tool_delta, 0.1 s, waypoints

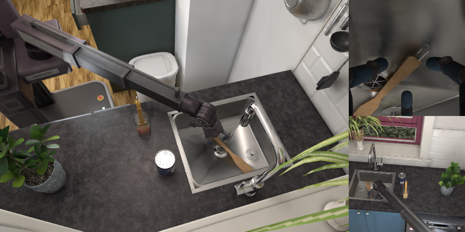R 212 1058 491, 32 95 4, 68 -26 69, 60, tips 0 -38 146, 34 19 146, -33 19 146. Camera 1794, 1 87 50, 100 -1 0

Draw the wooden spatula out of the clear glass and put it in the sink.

R498504486499501501501t500499500i500500500m500500500
